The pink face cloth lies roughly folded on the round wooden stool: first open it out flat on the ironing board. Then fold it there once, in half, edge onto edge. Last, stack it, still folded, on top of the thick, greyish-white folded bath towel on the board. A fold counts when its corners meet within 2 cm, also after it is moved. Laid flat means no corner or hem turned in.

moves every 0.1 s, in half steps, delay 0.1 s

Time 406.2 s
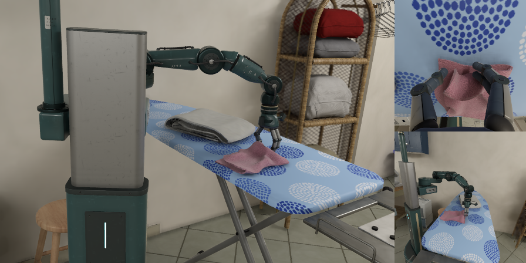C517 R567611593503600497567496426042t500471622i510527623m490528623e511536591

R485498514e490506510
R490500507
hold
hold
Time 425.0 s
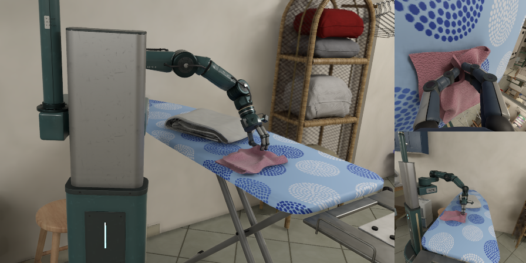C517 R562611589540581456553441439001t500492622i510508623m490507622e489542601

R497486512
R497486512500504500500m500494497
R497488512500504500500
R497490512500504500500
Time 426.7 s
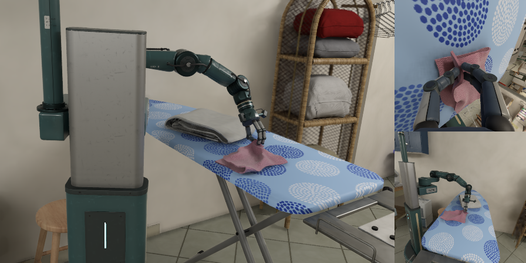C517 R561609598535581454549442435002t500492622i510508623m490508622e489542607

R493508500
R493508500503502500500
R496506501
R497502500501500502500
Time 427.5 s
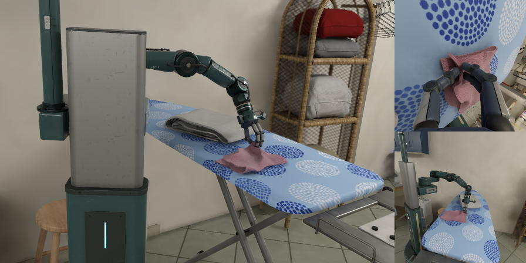C517 R559611599533583455550444433002t500492622i510508623m490508622e489542607

R497496502505500504500t500488501i500512501m500513501
R497496502505500504500t500478501i500521501m500521501
R497496502505500504500t500479501i500520501m500520501
R496496501505500504500
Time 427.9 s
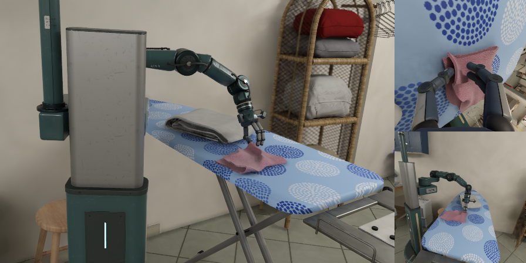C517 R559610600531586459551448431036t500474623i510524624m490525624e490541607

R494494502506500505500
R494494505510500507500
R493490508515500509500
R493486508516498511500
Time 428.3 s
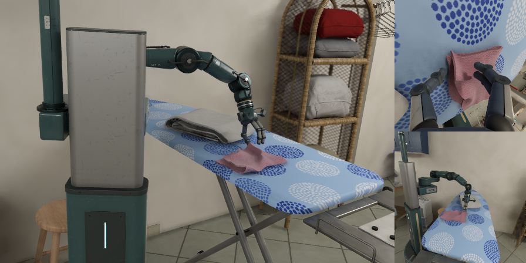C517 R558610601528589464553454428046t500469622i510530624m490530623e490539606

R494478502517496515500
R495468496519494518500
R494458489522490519500
R493454485522482519500
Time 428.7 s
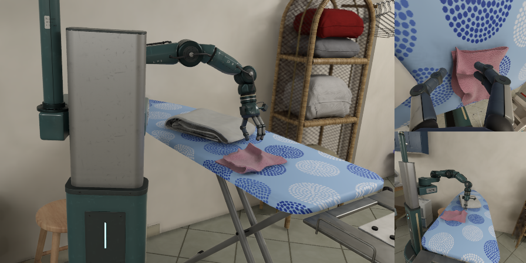C517 R556604602518596477560471426047t500469622i510530624m490530623e492533603

R487462480513468517500
R482472473505454514500
R477478470501442512500e487480477
R476482468501438512500e483486475
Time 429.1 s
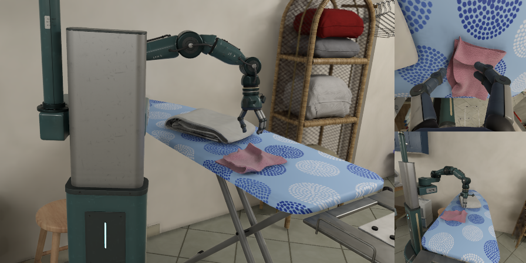C517 R553597597511599489581485444047t500469622i510530624m490531623e493525597

R476482468501438512500
R476482466499436511500
R476484466500436510500
R477482467502436509500
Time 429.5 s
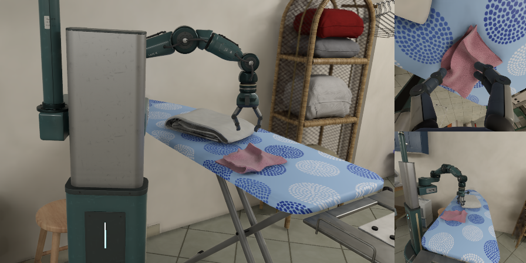C517 R548593590507600494599493488047t500469622i510530624m490531623e489521592

R477482467503436508500
R476484468503438508500
R477484470503444508500
R480486475502450506500
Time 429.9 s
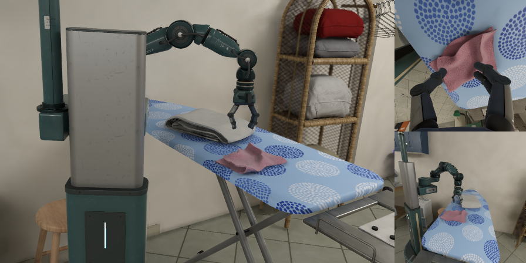C517 R542589583502600499592498539047t500469622i510530624m490530623e486515586

R487490480502462503500
R490494487502474503500
R495496494
hold
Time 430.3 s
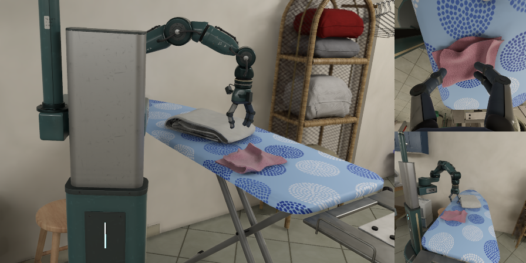C517 R540587580500600501582499558047t500469622i510530624m490530623e485514584

hold
hold
R493508490504500495500
R485520481507498487500e470502480
R475534471514498479500e454498467
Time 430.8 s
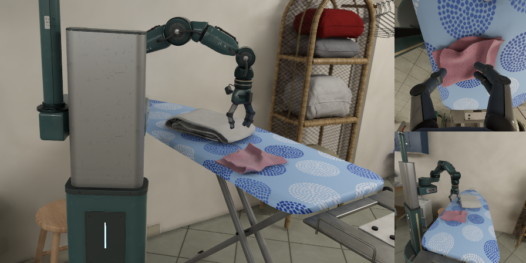C517 R540588579501600502582498557047t500469622i510530624m490531623e484514583

R466546463521498471500e452490454
R464552457524500469500e457488447
R466552456522500470500e464496447
R475544464516500475500e483500458
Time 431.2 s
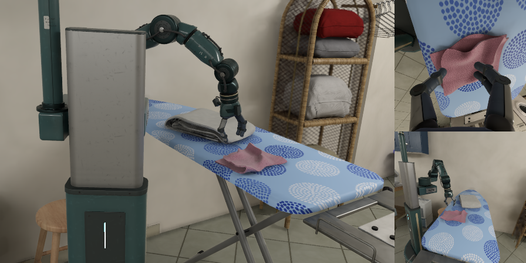C517 R532599571524595518578470555047t500469622i510530624m490531623e473513571

R483536475509500483500e501502472
R493532488505500491500e508506484
R499528498e510514493
R501526502e510516497
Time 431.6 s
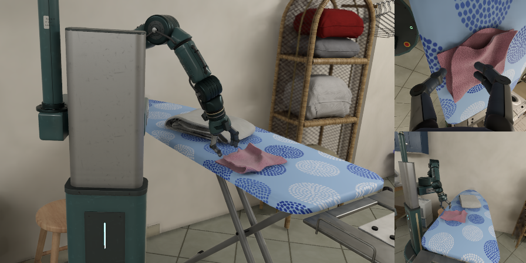C517 R529607566534591524574458553047t500469622i510530624m490531623e473514567

R502522503e512516499
R501514502e510508500
hold
hold
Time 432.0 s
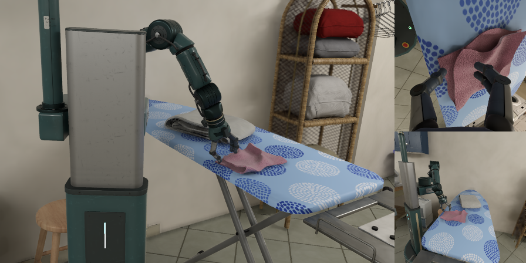C517 R529611567534591524574458553047t500469622i510530624m490531623e475516567

hold
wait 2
R501500502
R502500503
hold
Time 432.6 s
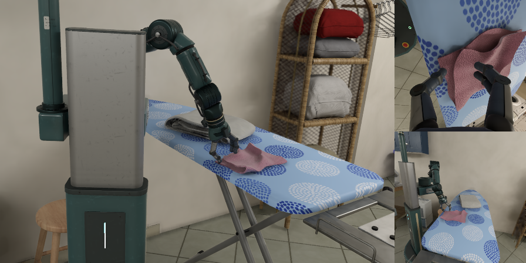C517 R530611567534591524574458553047t500469622i510530624m490531623e475516567

hold
hold
R500500500504498495500t500508500i500491500m500491500e498502494
R498500501509496488500t500504499i500497499m500497499e497502487
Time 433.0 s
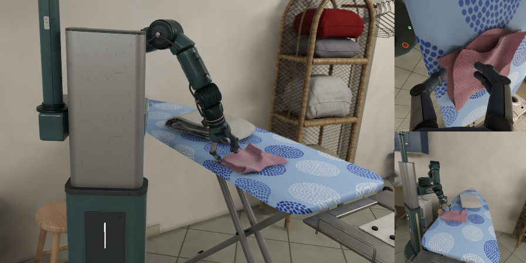C517 R530611567535590525573456553044t500470622i510529624m490529623e475516567

R498502501510494487500t500515496i500488497m500489497
R502502503510494487500t500505500i500494500m500495500
R506504505509494488500t500503501e510504490
R508504507505496494500t500500502i500498501m500497501e516504495
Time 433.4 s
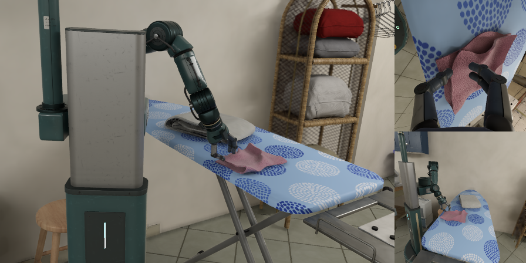C517 R530611568542584534566446552027t500479621i510520623m490522623e476517564

R510502507504496495500t500510497i500493498m500493498e509504498
R508502507504496495500t500501500i500499500m500498500e503506498
Re503504498
R501500502
